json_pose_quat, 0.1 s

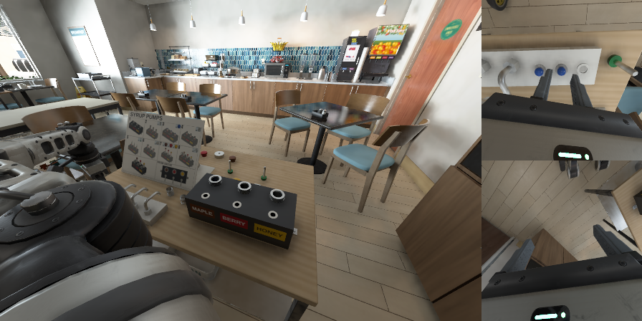R 311 -256 445, 0 0 -100, 0 100 0, 110. L 26 753 67, -1 -1 -100, -22 97 0, 34. Base. Head 48 32. Camera 100 66 477, 57 63 -54, 74 -67 0
{"right": {"position": [0.311, -0.256, 0.445], "rotation": [0.000, 0.000, -1.000, -0.001], "gripper": 0.110}, "left": {"position": [0.026, 0.753, 0.067], "rotation": [0.003, 0.113, -0.994, 0.002], "gripper": 0.034}, "base": [0.000, 0.000, 0.000], "head": [0.836, 0.566]}

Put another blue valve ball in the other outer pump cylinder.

{"left": {"position": [0.026, 0.752, 0.067], "rotation": [0.002, 0.113, -0.994, 0.002]}, "head": [0.833, 0.566]}
